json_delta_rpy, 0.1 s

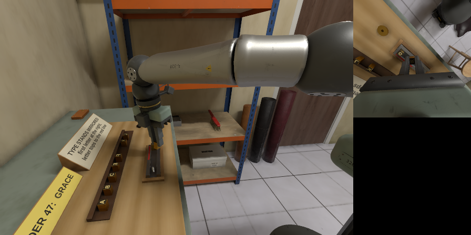R 678 -160 80, -10 0 -99, -75 65 8, 13. Camera 653 271 376, -8 -89 -44, -99 10 -2

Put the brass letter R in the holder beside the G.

{"arm": {"position": {"x": 2.9, "y": -0.6, "z": -0.4}, "rotation": {"roll": -1.8, "pitch": 1.3, "yaw": -10.6}, "grip": 0.08}}
